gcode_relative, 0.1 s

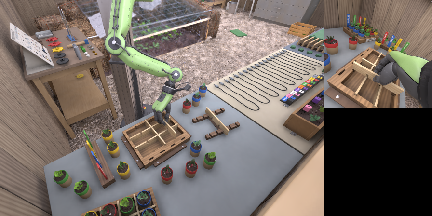R 259 -537 894, 13 -20 -97, -64 -76 7, 1, tips 16 38 125, 24 55 125, 7 53 125, -10 43 56. Base. Camera 339 -1050 1485, -12 71 -69, 99 16 -2

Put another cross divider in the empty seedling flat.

G91 G1 X0.2 Y-0.1 Z-1.9 A0.2 B0.1 C0.0 S0.1
M100 (thumb) -1.0 -0.3 0.5
